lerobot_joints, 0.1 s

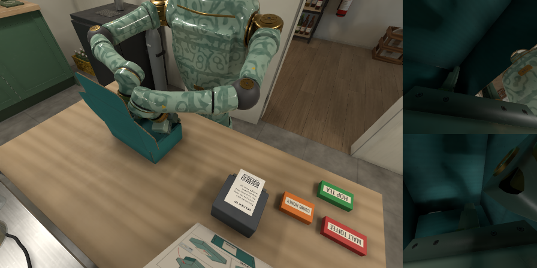R joints 90 20 -90 93 97 -109 9, 553 -85 37, 30 -14 -94, 94 18 28, 0. L joints 86 14 -84 74 152 -138 46, 449 77 38, -49 9 -87, -82 -37 43, 47. Torso joints 284. Base. Camera 830 408 550, -58 -33 -74, -52 86 2
{"right_j1.pos": 90.3, "right_j2.pos": 20.1, "right_j3.pos": -90.5, "right_j4.pos": 92.6, "right_j5.pos": 96.8, "right_j6.pos": -108.5, "right_j7.pos": 8.9, "right_grip.pos": 0, "left_j1.pos": 85.7, "left_j2.pos": 14.4, "left_j3.pos": -84.1, "left_j4.pos": 74.1, "left_j5.pos": 152.5, "left_j6.pos": -138.0, "left_j7.pos": 45.7, "left_grip.pos": 43, "t1.pos": 284.0, "forward.pos": 0.0, "left.pos": 0.0, "turn_left.pos": 0.0}

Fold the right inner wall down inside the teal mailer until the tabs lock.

{"right_j1.pos": 90.0, "right_j2.pos": 22.3, "right_j3.pos": -90.4, "right_j4.pos": 93.7, "right_j5.pos": 96.6, "right_j6.pos": -108.4, "right_j7.pos": 7.3, "right_grip.pos": 0, "left_j1.pos": 84.6, "left_j2.pos": 13.8, "left_j3.pos": -84.9, "left_j4.pos": 71.3, "left_j5.pos": 155.1, "left_j6.pos": -139.0, "left_j7.pos": 44.2, "left_grip.pos": 41, "t1.pos": 283.2, "forward.pos": 0.0, "left.pos": 0.0, "turn_left.pos": 0.0}
